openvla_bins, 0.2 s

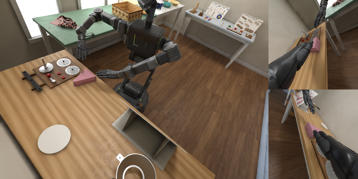R -453 -301 1204, -12 81 58, 26 59 -76, 28, tips 55 104 74, 27 143 96, 5 150 106, -18 145 97, -40 123 85. L -195 -76 1049, -38 52 76, 88 47 12, 30, tips 55 -104 74, 27 -144 97, 4 -153 102, -18 -145 97, -40 -123 85. Base. Camera 1676, 18 -64 -75

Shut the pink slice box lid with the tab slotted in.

done
